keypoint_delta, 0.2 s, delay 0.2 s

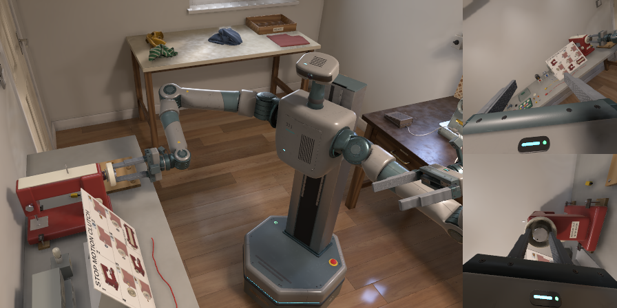R -413 944 1151, -92 0 -38, 5 99 -12, 49. L 413 636 712, -96 22 -18, -8 40 91, 128. Base. Camera 1149, 2 59 81, 100 -3 0

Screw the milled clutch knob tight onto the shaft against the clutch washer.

R500501500501519498500479501 L500500500500500500500500500
